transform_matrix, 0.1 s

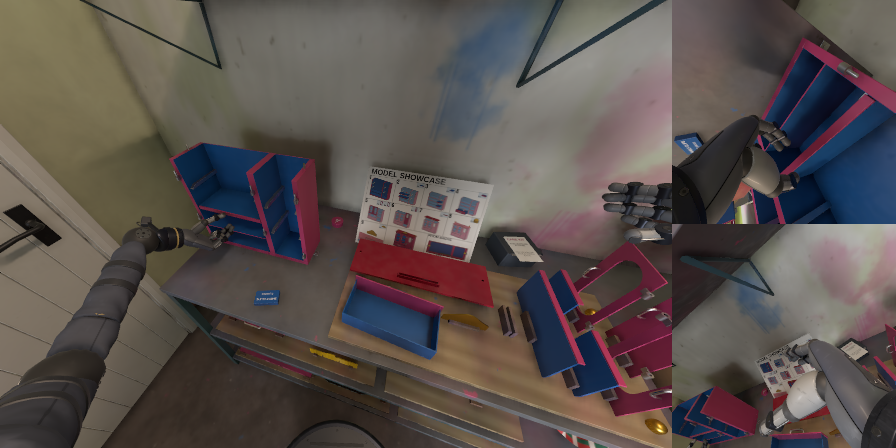R 365 -368 1312, 52 78 -33, 82 -57 -4, 96, tips 15 -12 123, 21 106 124, 4 106 125, -13 107 122, -28 104 102. L 675 385 991, 73 -67 12, -10 8 99, 41, tips 15 -18 124, 24 -74 125, 7 -75 126, -10 -40 66, -21 -39 60. Base. Camera 133 2 1494, 73 2 -68, 3 -100 0
right matrix: 0.217 0.823 0.525 0.365 0.252 -0.567 0.785 -0.368 0.943 -0.038 -0.331 1.312; gripper: 0.096; thumb: 0.015 -0.012 0.123; index: 0.021 0.106 0.124; middle: 0.004 0.106 0.125; ring: -0.013 0.107 0.122; little: -0.028 0.104 0.102
left matrix: 0.678 -0.096 0.729 0.675 0.735 0.078 -0.673 0.385 0.008 0.992 0.123 0.991; gripper: 0.041; thumb: 0.015 -0.018 0.124; index: 0.024 -0.074 0.125; middle: 0.007 -0.075 0.126; ring: -0.010 -0.040 0.066; little: -0.021 -0.039 0.060
base: 0.000 0.000 0.000

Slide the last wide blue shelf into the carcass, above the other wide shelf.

right matrix: 0.217 0.823 0.525 0.365 0.252 -0.567 0.784 -0.369 0.943 -0.038 -0.330 1.311
left matrix: 0.726 -0.134 0.675 0.645 0.683 0.024 -0.730 0.364 0.081 0.991 0.109 0.984; index: 0.024 -0.075 0.125; middle: 0.006 -0.075 0.126; ring: -0.010 -0.040 0.065; little: -0.021 -0.039 0.059
